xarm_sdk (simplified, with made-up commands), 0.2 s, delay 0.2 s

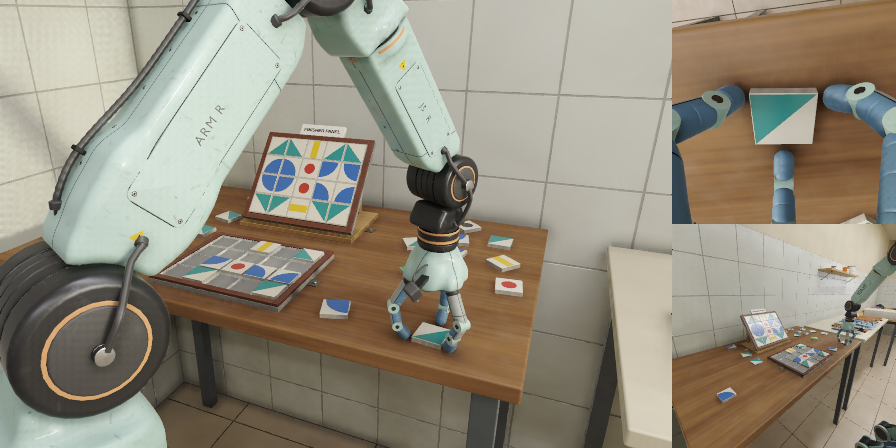R 447 -66 14, 2 1 -100, 34 94 1, 66, tips 0 -41 146, 36 20 146, -35 20 147. Base. Camera -171 -405 471, 70 61 -37, 65 -76 -1
arm.set_servo_cartesian([446.8, -66.3, 14.4, 179.2, 0.7, 159.9])
arm.set_gripper_position(394)
arm.move_thumb(0.0, -41.1, 146.2)
arm.move_index(35.6, 20.3, 146.1)
arm.move_middle(-35.4, 20.4, 146.5)
base.move(0.0, 0.0, 0.0)

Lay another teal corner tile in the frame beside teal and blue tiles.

arm.set_servo_cartesian([446.8, -66.0, 10.3, 179.1, 0.8, 159.9])
arm.set_gripper_position(352)
arm.move_thumb(0.0, -36.3, 147.1)
arm.move_index(31.5, 18.1, 146.9)
arm.move_middle(-30.4, 17.4, 146.5)
